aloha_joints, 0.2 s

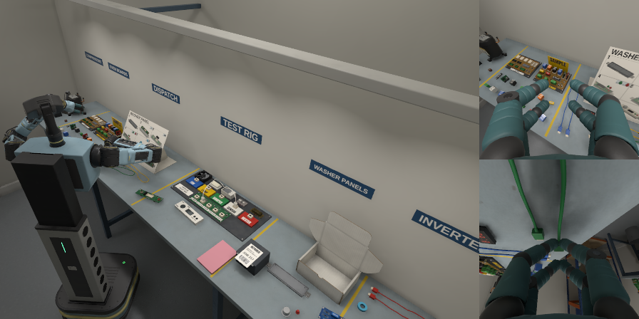R joints 61 39 -80 115 64 -53 -86, 434 25 50, 21 58 -79, -94 33 -1, 0, tips 19 -8 132, 19 8 132, -19 6 131, -19 -5 131. L joints 67 41 -37 118 49 -90 128, 570 155 341, 79 -20 -57, -25 -97 0, 29, tips 19 23 131, 19 -23 131, -19 -23 131, -19 23 131. Torso joints 708. Base. Camera -1167 -881 1219, 82 0 -57, 3 -100 5
[1.166, 0.723, -0.647, 2.053, 0.853, -1.569, 2.234, 0.26, 0.019, 0.023, 0.131, 0.019, -0.023, 0.131, -0.019, -0.023, 0.131, -0.019, 0.023, 0.131, 1.070, 0.685, -1.401, 2.007, 1.108, -0.925, -1.503, 0.00, 0.019, -0.008, 0.132, 0.019, 0.008, 0.132, -0.019, 0.006, 0.131, -0.019, -0.005, 0.131, 0.708, 0.000, 0.000, 0.000]

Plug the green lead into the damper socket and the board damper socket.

[1.165, 0.724, -0.648, 2.054, 0.852, -1.569, 2.234, 0.26, 0.019, 0.022, 0.131, 0.019, -0.023, 0.131, -0.019, -0.023, 0.131, -0.019, 0.023, 0.131, 1.164, 0.701, -1.309, 2.058, 1.238, -0.987, -1.492, 0.00, 0.019, 0.012, 0.121, 0.019, -0.021, 0.114, -0.019, -0.019, 0.115, -0.019, 0.021, 0.115, 0.708, 0.000, 0.000, 0.000]
